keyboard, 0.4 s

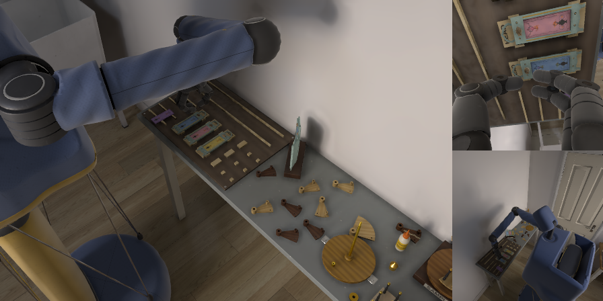R -183 1168 1262, 1 100 0, -89 1 -45, 15, tips 0 -19 159, 15 18 160, -15 18 160. Base. Camera 2033, -4 75 66, 100 5 0

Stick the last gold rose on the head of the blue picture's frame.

> d25 r44 s64 z59 thumb 0 -32 19 index 0 29 17 middle 0 29 17
